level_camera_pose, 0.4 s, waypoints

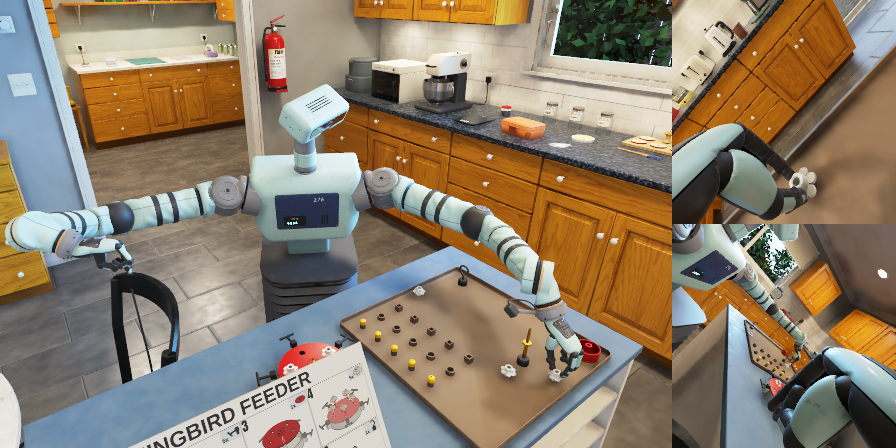R -468 551 864, 42 91 4, 90 -42 9, 0, tips 18 37 67, 15 40 105, 5 37 63. L 467 721 733, 0 100 0, -58 0 82, 4, tips 13 -27 104, 13 -50 106, 5 -37 58. Base. Camera 752, 0 45 89, 100 1 0
R383638466542591504590458509000t500500500i500500500m500500500 L617680433500600500442500582004t500500500i500500500m500500500 B500500500

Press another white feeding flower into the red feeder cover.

Rt501500500 L616677433500600500443500582000t500495499i500505499m500500499
